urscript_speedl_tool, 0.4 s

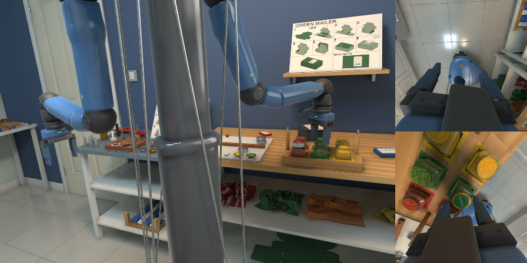R 496 374 1111, 0 100 0, 34 0 -94, 55. L -562 339 1014, 0 100 0, 61 0 79, 94. Base. Camera 1284, -2 26 97, 100 7 0

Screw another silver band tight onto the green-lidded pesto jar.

speedl(in_tool([-0.121, -0.085, -0.043, 0.01, 0.01, -0.50]), a=5) # right
rq_move(90) # right
speedl(in_tool([0.000, 0.000, 0.000, 0.00, 0.00, 0.00]), a=5) # left
rq_move(0) # left
set_base([0.000, 0.000, 0.000])
